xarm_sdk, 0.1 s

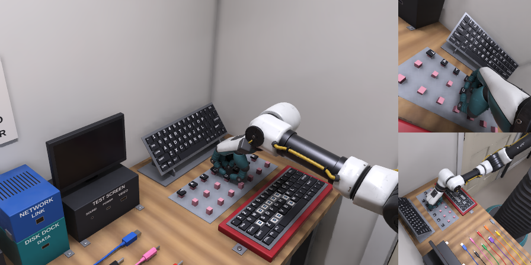R 541 -448 809, 0 0 -100, 99 -10 0, 5, tips 18 32 107, 18 61 108, 6 44 74, -10 41 66, -21 39 60. Base. Camera 202 226 1360, 47 -73 -49, -82 -56 5
arm.set_servo_cartesian([540.8, -448.4, 809.2, -180.0, 0.1, 84.2])
arm.set_gripper_position(46)
arm.move_thumb(17.7, 31.9, 106.6)
arm.move_index(18.4, 60.5, 108.3)
arm.move_middle(6.1, 43.6, 74.0)
arm.move_ring(-9.6, 40.6, 65.6)
arm.move_little(-21.0, 38.9, 59.8)
base.move(0.0, 0.0, 0.0)

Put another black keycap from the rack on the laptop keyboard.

arm.set_servo_cartesian([541.3, -448.3, 809.7, -180.0, 0.1, 84.2])
arm.set_gripper_position(20)
arm.move_thumb(17.7, 33.0, 106.5)
arm.move_index(18.6, 57.0, 108.1)
arm.move_middle(5.8, 43.8, 73.5)
arm.move_ring(-9.7, 40.7, 65.5)
arm.move_little(-20.7, 38.8, 59.9)
